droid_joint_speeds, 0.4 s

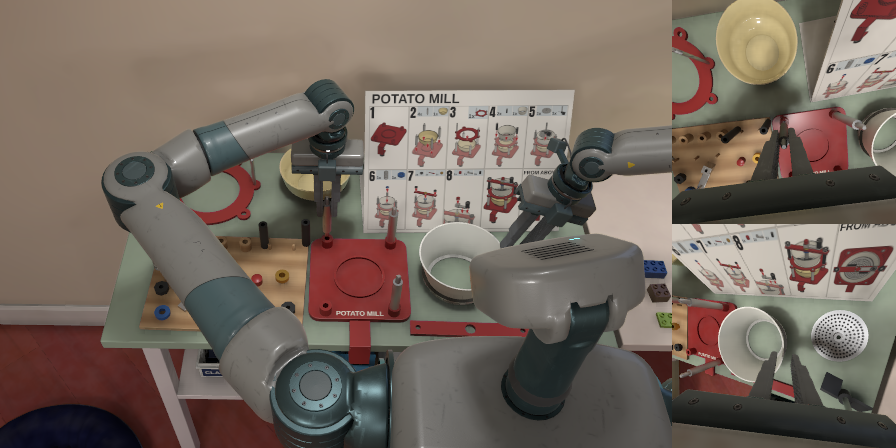R joints 117 37 -125 118 -71 48 -113, 528 -115 109, 0 31 -95, 1 -95 -31, 26. L joints 93 45 -89 105 93 -92 61, 597 247 124, 0 0 -100, 2 -100 0, 16. Torso joints 615. Base. Camera -299 214 1131, 65 1 -76, 3 -100 1

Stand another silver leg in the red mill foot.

[0.00, 0.00, 0.00, 0.00, 0.00, 0.00, 0.00, 0.80, -0.02, 0.00, -0.01, 0.00, -0.02, 0.02, 0.00, 0.93, 0.000, 0.000, 0.000, 0.000]
